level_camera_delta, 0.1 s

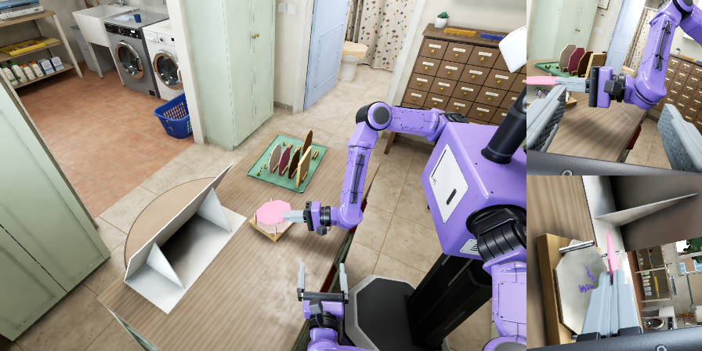R 78 788 653, -95 25 20, -21 -96 17, 2. L 154 705 403, 11 -6 99, 98 -13 -12, 94. Base. Camera 868, 0 67 74, 100 1 0

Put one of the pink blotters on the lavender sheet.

R500519500503500504498 L500500500 B500500500
